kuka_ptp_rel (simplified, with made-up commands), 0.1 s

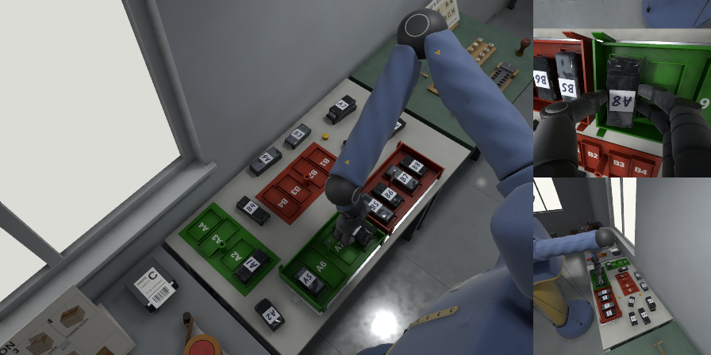R joints 103 19 -129 131 -70 -10 100, 508 -150 65, 3 -24 -97, -11 96 -24, 47, tips 0 -35 176, 15 34 178, -15 35 178. Torso joints 753. Base. Camera 153 425 1402, 44 -31 -84, -64 -76 -6

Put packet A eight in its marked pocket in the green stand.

PTP_REL {A1 -0.20, A2 -0.01, A3 -0.08, A4 -0.12, A5 0.04, A6 -0.19, A7 -0.06}
GRIP(32.4)
